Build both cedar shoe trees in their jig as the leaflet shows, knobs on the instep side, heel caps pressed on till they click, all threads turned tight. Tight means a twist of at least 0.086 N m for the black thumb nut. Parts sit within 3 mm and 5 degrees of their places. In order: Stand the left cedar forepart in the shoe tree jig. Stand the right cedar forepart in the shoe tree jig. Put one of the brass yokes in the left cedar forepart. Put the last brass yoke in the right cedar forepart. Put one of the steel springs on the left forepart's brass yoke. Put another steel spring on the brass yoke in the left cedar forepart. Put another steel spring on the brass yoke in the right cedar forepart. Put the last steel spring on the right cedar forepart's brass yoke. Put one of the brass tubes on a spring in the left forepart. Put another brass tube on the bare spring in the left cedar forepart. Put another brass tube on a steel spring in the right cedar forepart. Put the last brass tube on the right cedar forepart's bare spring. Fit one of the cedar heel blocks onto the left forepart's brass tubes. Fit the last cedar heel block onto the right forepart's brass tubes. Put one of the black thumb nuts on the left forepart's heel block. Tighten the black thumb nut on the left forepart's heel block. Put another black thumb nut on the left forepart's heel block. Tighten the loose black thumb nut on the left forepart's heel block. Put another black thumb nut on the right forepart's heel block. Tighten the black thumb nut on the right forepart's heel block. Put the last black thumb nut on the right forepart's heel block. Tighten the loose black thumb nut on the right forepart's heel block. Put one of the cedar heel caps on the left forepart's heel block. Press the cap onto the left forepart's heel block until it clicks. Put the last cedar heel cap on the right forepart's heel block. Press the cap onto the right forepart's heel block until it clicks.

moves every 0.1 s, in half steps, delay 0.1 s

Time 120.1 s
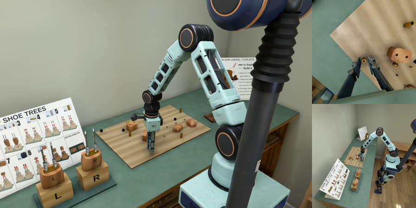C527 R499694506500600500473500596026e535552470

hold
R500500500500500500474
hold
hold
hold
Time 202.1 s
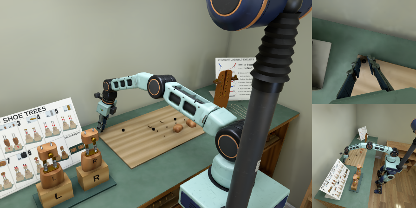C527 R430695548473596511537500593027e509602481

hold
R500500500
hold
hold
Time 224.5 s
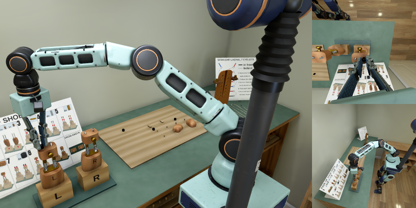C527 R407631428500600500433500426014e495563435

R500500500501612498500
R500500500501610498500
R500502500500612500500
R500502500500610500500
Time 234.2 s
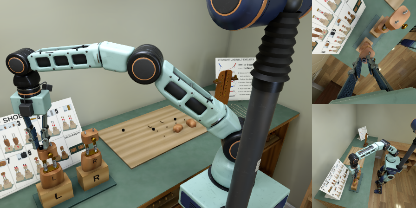C527 R407632427500600500597500523021e495558420

R500500500499390502500
R500500500499388502500
R500500500502390501500
R500502500502390501500
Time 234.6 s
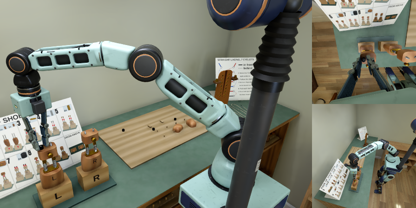C527 R407632427500600500547500588021e495559424

R500502500500388500500
R500500500500390500500
R500500500500390500500
R501500498499388502500
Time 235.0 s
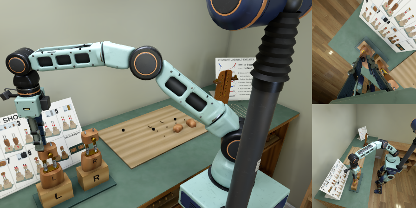C527 R407632427500600500465500594021e495560427

R500500500499390502500
R500498500500388500500e499510522
R500500500502388501500
R500500500500388500500
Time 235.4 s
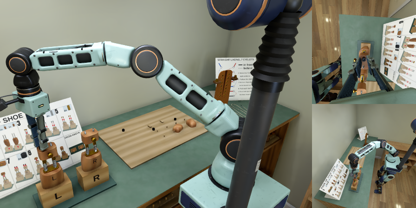C527 R407632428500600500407500536021e495561432

R500500500500388500500
R500500500499390502500
R500500500499392502500
R500500500500390503500
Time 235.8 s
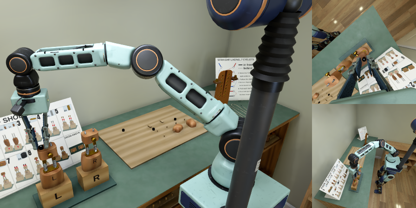C527 R407632427500600500407500464021e495562434

R500500500502388501500
R500500500500396500479
R500500500500434500500
hold
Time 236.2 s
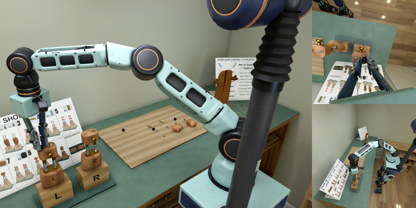C527 R407632427500600500461500408014e494564437

R500500500
hold
hold
hold
R500500500500534500500
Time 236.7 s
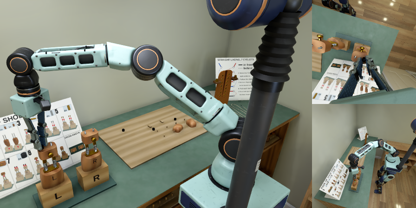C527 R407632428500600500462500407013e494564437

R500500500500568500500
R500500500500578500500
R500500500500580500500
R500500500500580500500
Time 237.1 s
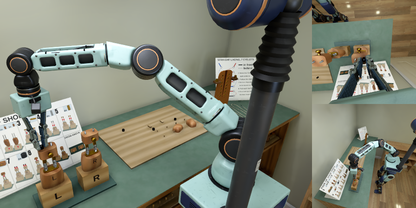C527 R407632427500600500429500430013e495563435

R500500500500580500500
R500500500498580499500
R500500500498580499500
R500500500501580498500
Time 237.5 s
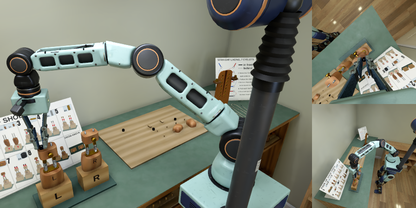C527 R407632427500600500400500491013e495561433

R500500500501580498500
R500500500500580500500
R502500501498580499500
R502500501500580497500
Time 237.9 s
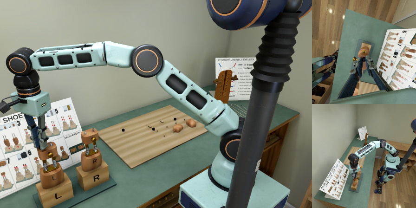C527 R407632427500600500409500542013e495560431

R500502500501580498500
R500502500500580500500
R500502500500580500500
R499502502498580499500e498504496
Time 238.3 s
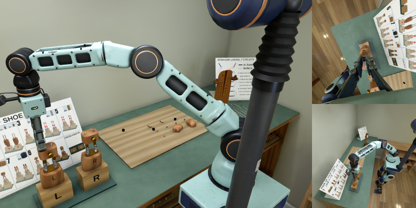C527 R407632427500600500451500587013e495559428

R500502500500580497500
R500502500501580498500
R500502500500578500500
R499502502500580500500
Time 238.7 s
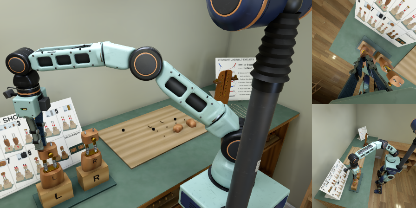C527 R407632427500600500517500599013e495559425

R499502502500580500500
R499502502500580500500
R500502500500580500500
R500502500501580498500
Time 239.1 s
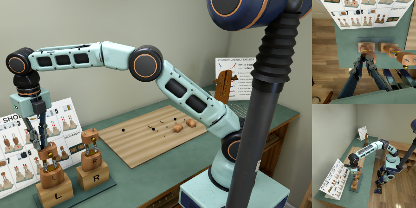C527 R407632427500600500570500571013e495559423

R500500500500500500500
hold
hold
hold
